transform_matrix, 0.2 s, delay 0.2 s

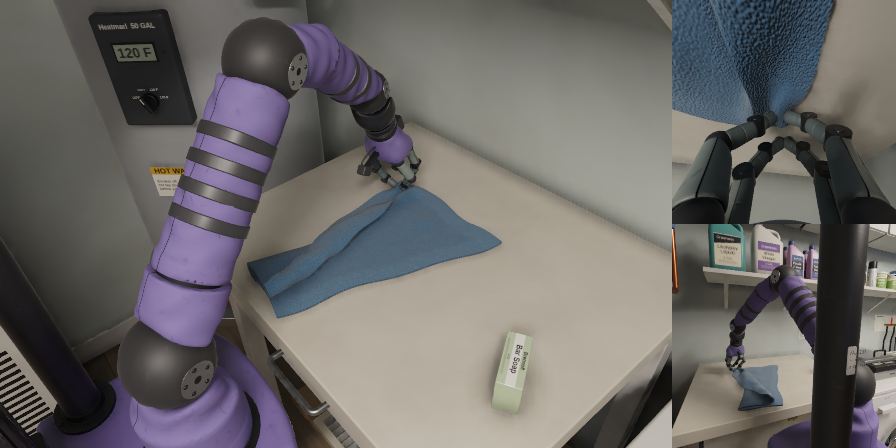R 642 228 926, 37 7 -93, -26 96 -3, 6, tips 18 -14 145, 18 8 146, -18 5 149, -18 -6 149. Camera 18 -472 1582, 42 65 -63, 80 -60 -9
matrix: -0.892 -0.262 0.367 0.642 -0.253 0.965 0.073 0.228 -0.373 -0.027 -0.927 0.926; gripper: 0.006; thumb: 0.018 -0.014 0.145; index: 0.018 0.008 0.146; middle: -0.018 0.005 0.149; ring: -0.018 -0.006 0.149

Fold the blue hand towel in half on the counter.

matrix: -0.912 -0.147 0.383 0.626 -0.144 0.989 0.036 0.189 -0.384 -0.023 -0.923 0.969; gripper: 0.000; thumb: 0.018 -0.011 0.144; index: 0.018 0.000 0.143; middle: -0.018 -0.010 0.142; ring: -0.018 0.010 0.142
